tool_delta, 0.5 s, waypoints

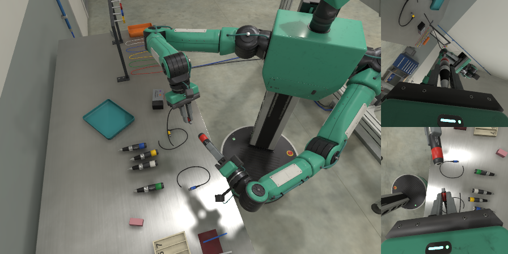R -13 686 563, 18 94 -29, -84 -1 -55, 11. L 70 697 440, -55 -1 83, -41 -87 -28, 25. Camera 936, 0 80 60, 100 0 0

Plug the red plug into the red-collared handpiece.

R542499519501497500489 L501500499500500413475
